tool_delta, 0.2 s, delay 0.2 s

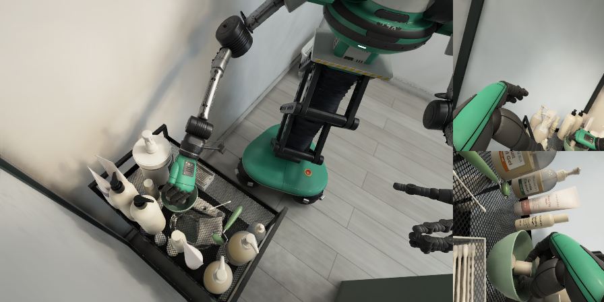R -101 629 236, -55 80 -25, 21 -15 -96, 10, tips 15 29 124, 15 65 125, 6 44 65, -10 42 58, -22 41 52. L 388 367 133, -90 37 24, 37 33 87, 96, tips 15 12 123, 21 -106 124, 4 -106 125, -13 -107 122, -28 -104 102. Camera 1382, 9 84 54, 99 -10 0

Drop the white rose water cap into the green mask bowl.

R500500500500500500504t500497500i500502500m500500500r500500500l500500500 L500500500
